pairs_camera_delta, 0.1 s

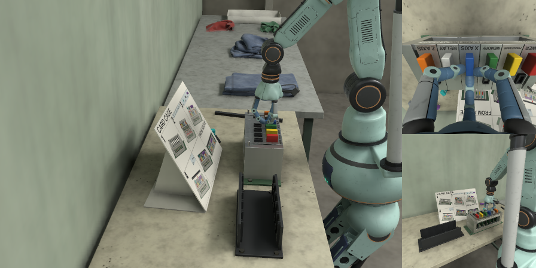R 232 -46 1668, -2 91 42, -57 33 -75, 12, tips 0 -15 143, 7 12 143, -9 7 141. Base. Camera 1668, 1 -91 -42

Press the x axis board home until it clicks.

position x=+1 y=-5 z=-4 rotation rx=+0.3 ry=+0.1 rz=+0.0 grip=+1 thumb thumb_x=+0 thumb_y=+0 thumb_z=+0 index index_x=+3 index_y=+0 index_z=+0 middle middle_x=+1 middle_y=-1 middle_z=-1 | base forward=+0 left=+0 turn_left=+0.0
